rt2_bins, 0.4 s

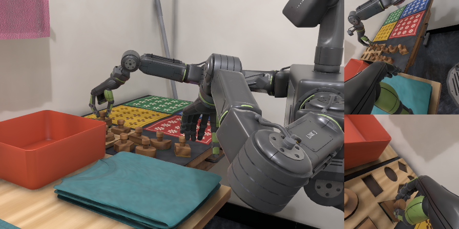R 729 -210 834, 0 -1 -100, 100 6 0, 17, tips 15 30 124, 24 61 125, 6 63 125, -10 43 56, -22 42 51. L 298 151 891, -1 0 -100, -50 87 0, 96, tips 15 12 123, 21 -106 124, 4 -106 125, -13 -107 122, -28 -104 102. Base. Camera 193 991 1201, 21 -94 -27, -97 -23 2

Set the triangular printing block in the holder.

0 128 128 123 129 127 128 252 128 128 128 128 128 128 128 128 128 128 128 128 128 128 128 128 128 128 128 128 128 0 128 128 128 128 128 128 128 128 128 128 128 128 128 128 128 128 128 128
